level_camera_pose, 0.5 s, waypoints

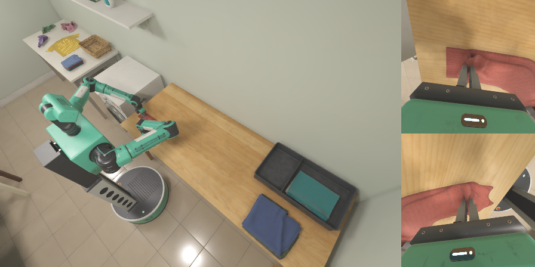R -562 1394 856, 0 100 0, -12 0 -99, 6. L -662 1394 1110, 1 100 -1, 75 -1 -66, 7. Base. Camera 1415, -7 84 53, 100 8 0
R360848464500600500488500401006 L334849527501600499575499434007 B500500500

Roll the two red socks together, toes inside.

R359848462500600500488500401035 L333849529500600499575499434035
